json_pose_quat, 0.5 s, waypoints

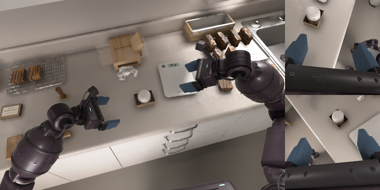R 647 -131 259, 38 69 -62, 85 -53 -8, 94. L 619 175 194, 18 -81 -56, -98 -22 -1, 94. Camera 276 113 820, 52 -10 -85, -24 -97 -4
{"right": {"position": [0.647, -0.131, 0.259], "rotation": [0.242, -0.794, -0.421, -0.365], "gripper": 0.094}, "left": {"position": [0.619, 0.175, 0.194], "rotation": [0.289, 0.688, -0.555, 0.367], "gripper": 0.094}}

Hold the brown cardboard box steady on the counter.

{"right": {"position": [0.734, -0.019, 0.113], "rotation": [0.257, -0.679, -0.627, -0.284]}, "left": {"position": [0.739, 0.099, 0.094], "rotation": [0.305, 0.638, -0.637, 0.307]}}
